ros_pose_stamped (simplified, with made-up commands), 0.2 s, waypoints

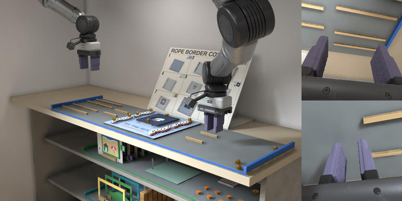R 188 -284 63, 0 0 -100, -2 100 0, 22. L 151 339 197, 0 0 -100, -2 100 0, 67. Base. Camera -747 -977 415, 67 71 -22, 72 -69 0
right_pose: {position: {x: 0.1877, y: -0.2836, z: 0.0635}, orientation: {x: -0.009, y: 1.000, z: -0.001, w: 0.001}}
right_gripper: {position: 0.0218}
left_pose: {position: {x: 0.1512, y: 0.3391, z: 0.1971}, orientation: {x: -0.009, y: 1.000, z: -0.002, w: 0.001}}
left_gripper: {position: 0.0669}
base: {forward: 0.0000, left: 0.0000, turn_left: 0.000}

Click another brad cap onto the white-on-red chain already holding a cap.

right_pose: {position: {x: 0.1539, y: -0.3439, z: 0.0645}, orientation: {x: -0.009, y: 1.000, z: -0.001, w: 0.001}}
left_pose: {position: {x: 0.1510, y: 0.3394, z: 0.1972}, orientation: {x: -0.009, y: 1.000, z: -0.001, w: 0.001}}
base: {forward: 0.0000, left: -0.0001, turn_left: 0.000}
